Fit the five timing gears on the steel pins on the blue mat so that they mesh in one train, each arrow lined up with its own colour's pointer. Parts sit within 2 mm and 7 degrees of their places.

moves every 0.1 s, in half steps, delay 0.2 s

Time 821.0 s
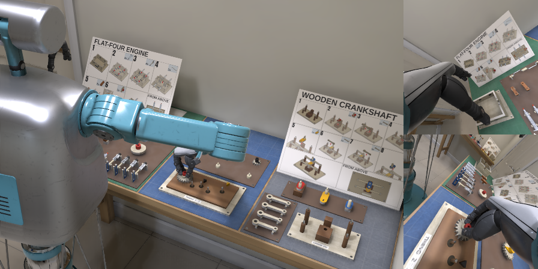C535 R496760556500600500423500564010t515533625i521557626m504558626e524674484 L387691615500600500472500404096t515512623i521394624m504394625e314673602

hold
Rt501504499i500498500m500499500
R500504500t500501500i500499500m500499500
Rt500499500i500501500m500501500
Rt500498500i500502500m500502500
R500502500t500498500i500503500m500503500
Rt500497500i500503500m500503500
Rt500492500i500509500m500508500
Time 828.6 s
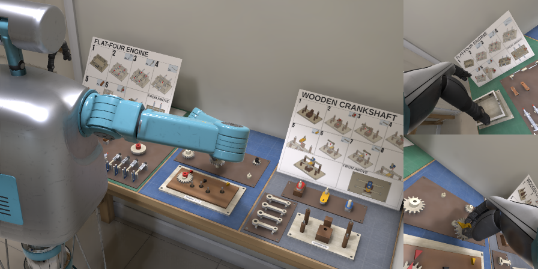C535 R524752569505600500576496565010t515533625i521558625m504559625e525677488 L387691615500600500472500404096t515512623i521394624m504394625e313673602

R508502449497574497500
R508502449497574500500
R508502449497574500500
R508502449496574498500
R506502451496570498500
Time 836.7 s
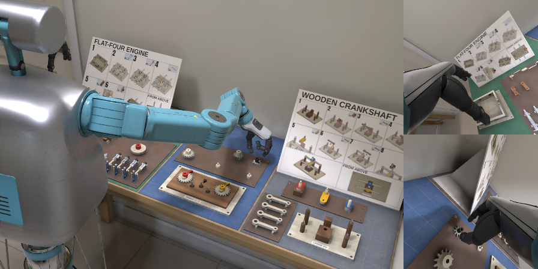C535 R561757584500600500592500462020t515522624i516570625m506544574e515693525 L387691615500600500472500404096t515512623i521394624m504394625e314673602

R500504500t500504500i499496500
R500514500i499496500
R500524500
R500528500t500504500i500496500
R500526500i500496500
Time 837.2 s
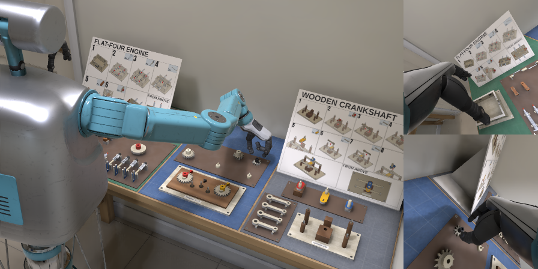C535 R561758584500600500592500462016t515524624i515568625m506544574e515694525 L387691615500600500472500404096t515512623i521394624m504394625e314673602

R500518500t500503500i500496500
R500510500t500503500i501495500
R500504500t500503500i501495500
Rt500503500
Rt500503500i500495500
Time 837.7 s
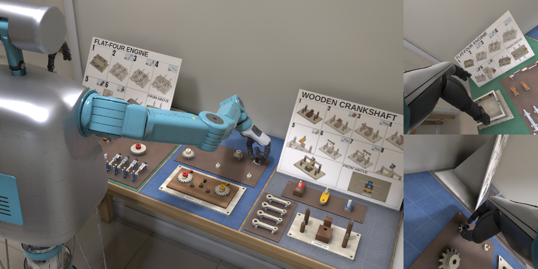C535 R561764584500600500592500462009t515529624i515563625m506544574e513696526 L387691615500600500472500404096t515512623i521394624m504394625e314673602

Rt500503500i500496500
Rt499504500i500495500
Ri501495500
Rt500501499i500498499
Rt501504499i501495498m500500497
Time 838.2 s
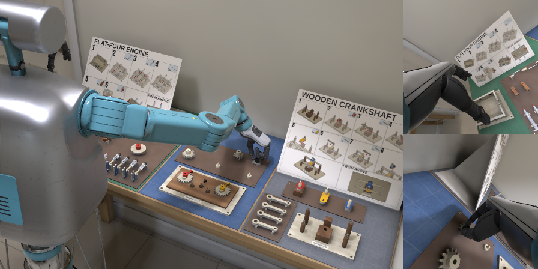C535 R561764584500600500592500462003t515533624i516557626m506544574e513696526 L387691615500600500472500404096t515512623i521394624m504394625e314673602

hold
Rt501506499i501495499m500500497
R500498500m500500497
R500492500m500500497
R500480500i501494498m500500497
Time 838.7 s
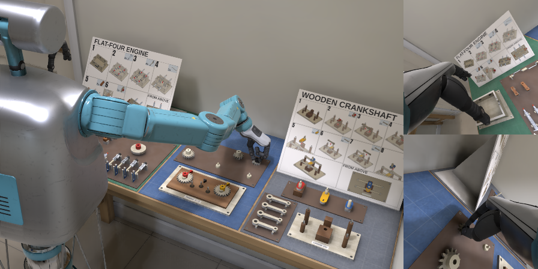C535 R561764584500600500592500462002t515533624i516556625m506544571e513696526 L387691615500600500472500404096t515512623i521394624m504394625e314673602

R500466500
R499458499m500500498
R496456498500496500500
R490464493500486500500
R475478482500472500500
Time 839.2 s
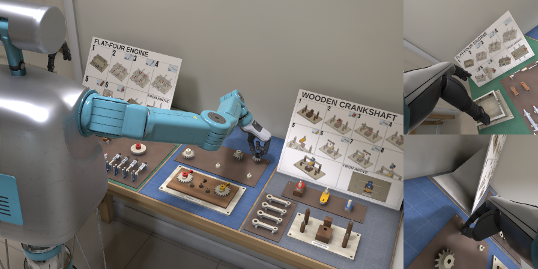C535 R561757584500600500592500462001t515533624i516556626m506544568e515694524 L387691615500600500472500404096t515512623i521394624m504394625e314673602

R462490470499458501500e530476423
R448496461499442501500e532464408
R437500455500432500500
R431502452499426501500
R431500452499426501500
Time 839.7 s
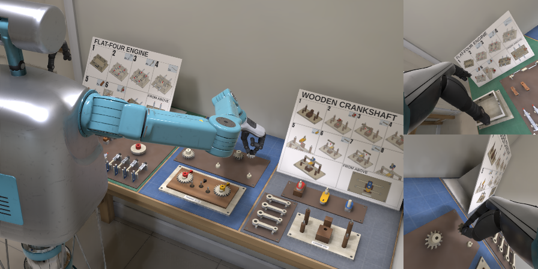C535 R553752578501600500600499492001t515533624i516556626m506544567e522688508 L387691615500600500472500404096t515512623i521394624m504394625e314673602

R431500452500426503500
R431502452500424503500
R431502452500424503500
R431500452500426503500
R431500452500426503500
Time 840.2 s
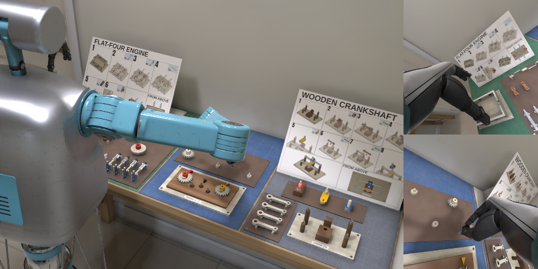C535 R535752565501600500582499557001t515533624i516556626m506544567e525673485 L387691615500600500472500404096t515512623i521394624m504394625e314673602

R434502452499426501500
R437504455500430500500
R445506461501438501500t502506498i500495498m500500499
R460508472500454503500
R475510482500470503500
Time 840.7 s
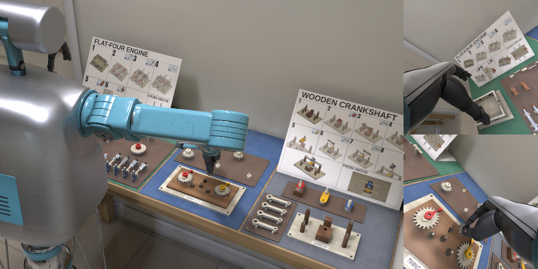C535 R517752553501600500530500596001t515533624i516556626m506544567e522659474 L387691615500600500472500404096t515512623i521394624m504394625e314673602

R489510491
R497508497500496500500
hold
hold
hold
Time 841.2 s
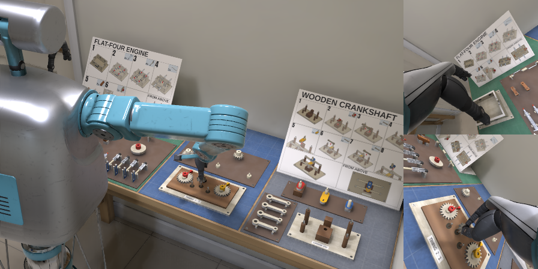C535 R510754549500600500505500600001t516534624i516556625m506544566e521656473 L387691615500600500472500404096t515512623i521394624m504394625e314673602

R501500499
R500502497500496500500
R500504497500494500500
R500506500
R500506500500498500500
R500508500
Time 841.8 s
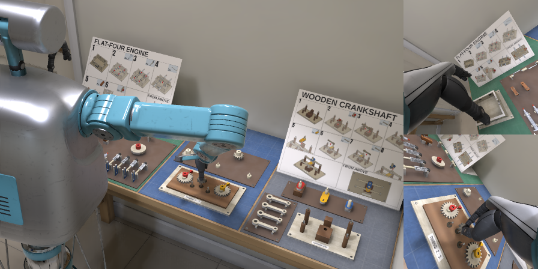C535 R510755548500600500503500600001t516534624i516556625m506544566e521656473 L387691615500600500472500404096t515512623i521394624m504394625e314673602

R500510500
R500510500
R500512500
R500512500
R500510500
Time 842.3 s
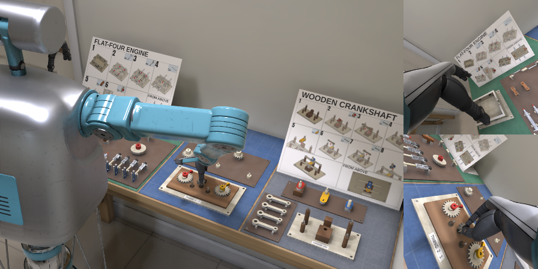C535 R510757548500600500502500600001t516534624i516556625m506544566e522658474 L387691615500600500472500404096t515512623i521394624m504394625e314673602

R500510500t500505499
R500510500
R500510500
R500508500
hold
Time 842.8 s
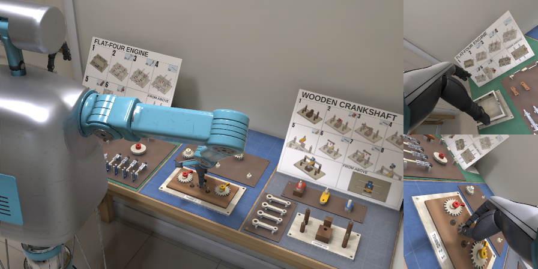C535 R510760548500600500502500600001t516533624i516556625m506544566e522660475 L387691615500600500472500404096t515512623i521394624m504394625e314673602

hold
Rt500505499i501496499
R500502500t500502500i500498500
Rt500499500i500501500
hold
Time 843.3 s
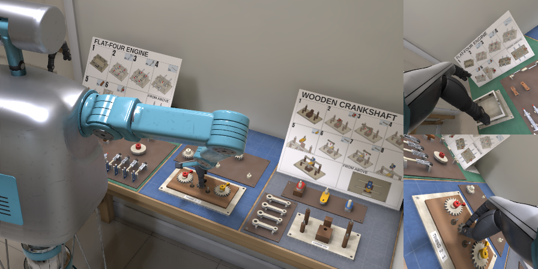C535 R510761548500600500502500600001t516533624i516556625m506544566e522661475 L387691615500600500472500404096t515512623i521394624m504394625e314673602

Rt500498500i500502500
R500500500t500498500i499503500
Rt500495500i499506500m500500501
Rt500493500i499510500m500500502
Rt500496500m500501504
Rm500501504
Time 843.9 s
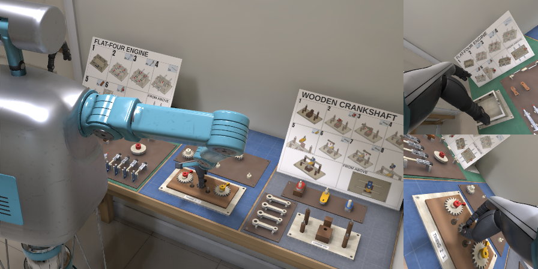C535 R510761548500600500502500600006t516530625i516559625m506544566e522661475 L387691615500600500472500404096t515512623i521394624m504394625e314673602

Rt499500500m500501504
R500498500t499499500i500502500
R500494500t499493500i500507500m500500502
R500488500t500493500i500507500
R501478501m500499501
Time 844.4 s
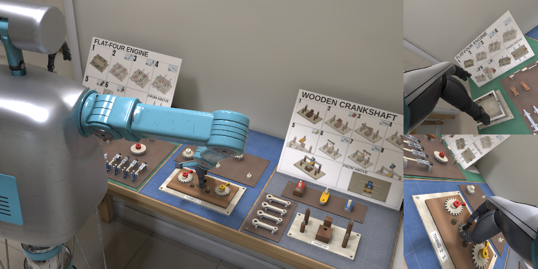C535 R510761548500600500502500600016t515526625i515568626m507545571e522661475 L387691615500600500472500404096t515512623i521394624m504394625e314673602

R505472506m500499501
R516476520499498501500m500499502
R530486535
R543494555500496500500e510518532
R557498570e511542533
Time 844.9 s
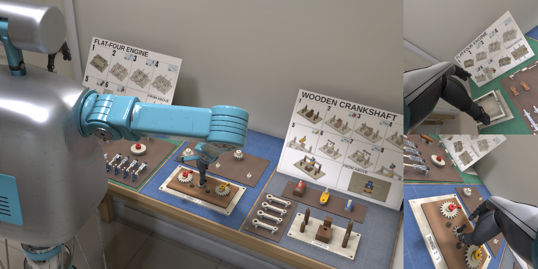C535 R512755550500600500502500600025t515519625i515575626m507544573e522657475 L387691615500600500472500404096t515512623i521394624m504394625e314673602

R566500580501496499500
R572500589501496499500
R572498592500496500500
R570498590500494500500
R566502583501494499500
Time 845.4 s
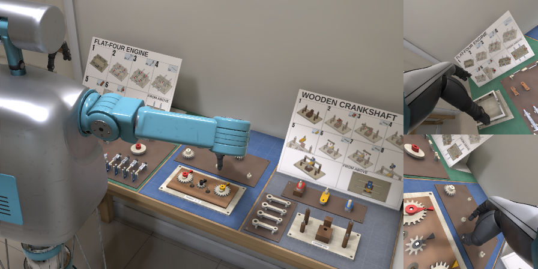C535 R527755569500600499499501600025t515519625i515575626m507543574e524672482 L387691615500600500472500404096t515512623i521394624m504394625e313673602

R557504573501496499500
R539504554
R524504535500498497500
R512502516
R505500506
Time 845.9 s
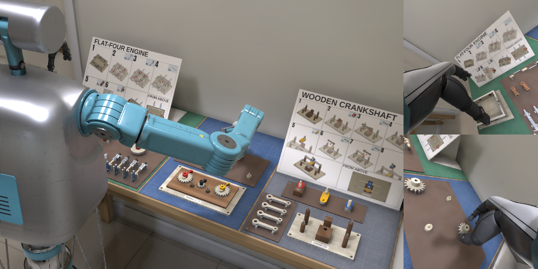C535 R543756589498600500495500600025t515519625i515575626m507543574e520695500 L387691616500600500472500404096t515512623i521394624m504394625e313673602

hold
hold
R501508499t500503500i500497500
R501518499t500506500i500494500
R503524500i500494500
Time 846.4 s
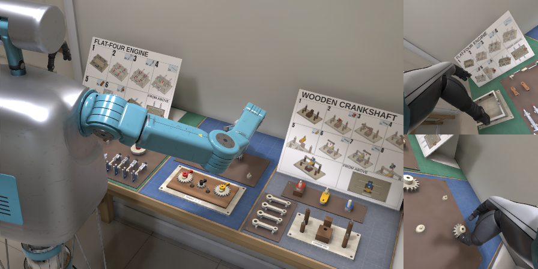C535 R544756591500600500494500600025t515519625i515575626m507543574e519696503 L387691615500600500472500404096t515512623i521394624m504394625e313673602

R501524501t500505500i500494500
R500518500t500505500i500494500
R500512500t500505500i500494500
Rt500505500i500494500
Rt500505500i501493500
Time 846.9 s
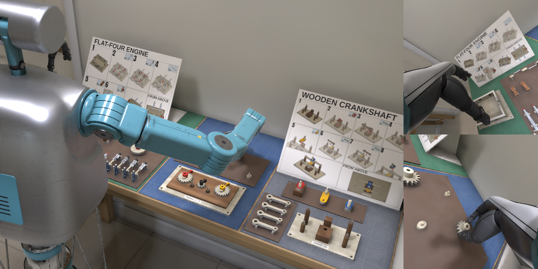C535 R545761591500600500494500600013t515526625i515566626m507543574e518699504 L387691615500600500472500404096t515512623i521394624m504394625e313673602

Rt500505500i501493500
Rt500505500i501493500
Rt500503499i500496499
Rt501507498i501493497m500500497
hold
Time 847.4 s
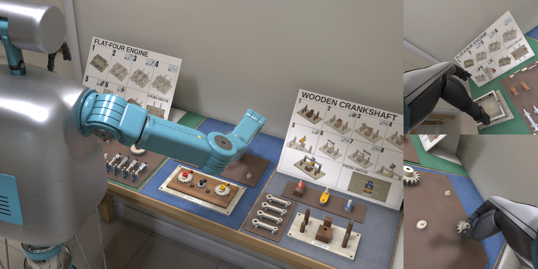C535 R545762591500600500494500600006t515531625i516560627m507543574e518699504 L387691615500600500472500404096t515512623i521394624m504394625e313673602

Rt500510497i501491497m500500497
Rm500500497
hold
Rt501508498m500500497
R500494500
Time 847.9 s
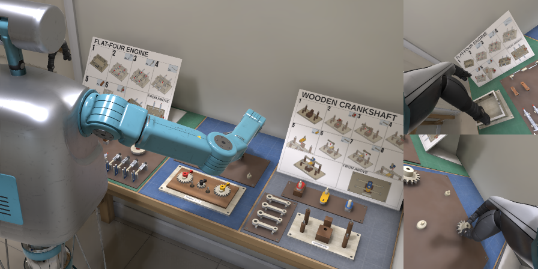C535 R545762591500600500494500600004t515532624i516559626m507544571e518699504 L387691615500600500472500404096t515512623i521394624m504394625e313673602

R500484500t502508498m500500497
R500472500
R499462499m500500497
R490462490500502500500e515470475
R481468479500506500500
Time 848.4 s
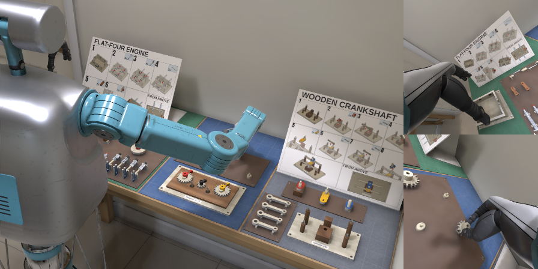C535 R545758591500600500495500600004t515532624i516559626m507544567e519698503 L387691615500600500472500404096t515512623i521394624m504394625e313673602

R465482462500510500500
R450492446500514500500
R436498434500516500500
R431500428500518500500
R426500426500518503500
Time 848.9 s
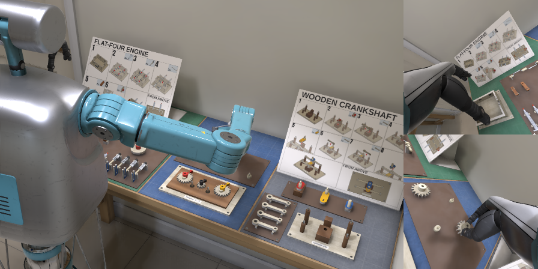C535 R536752581501600500503500600004t515532624i516559626m507544565e523687491 L387691615500600500472500404096t515512623i521394624m504394625e313673602

R424500426500518503500
R424502424500518503500
R425500425500518503500
R432500429500518503500
R439502437501518501500
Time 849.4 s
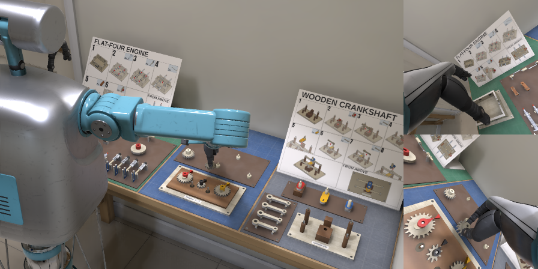C535 R516752561501600500519500598004t515532624i516559626m507544565e524662481 L387691615500600500472500404096t515512623i521394624m504394625e313673602

R452506451501514501500
R467510468500510500500
R484510482
R495508494499500501500
hold
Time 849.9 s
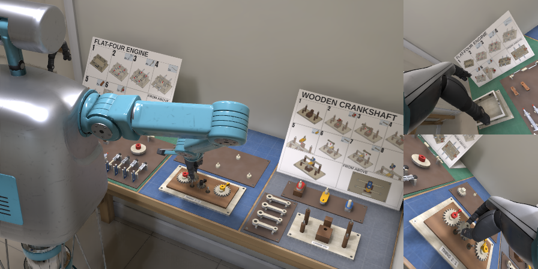C535 R503753548501600500531499595004t515532624i516559626m507544565e523656477 L387691615500600500472500404096t515512623i521394624m504394625e313673602

hold
hold
R501502501500502500500
R501504501
R501506501500502500500
R500506500
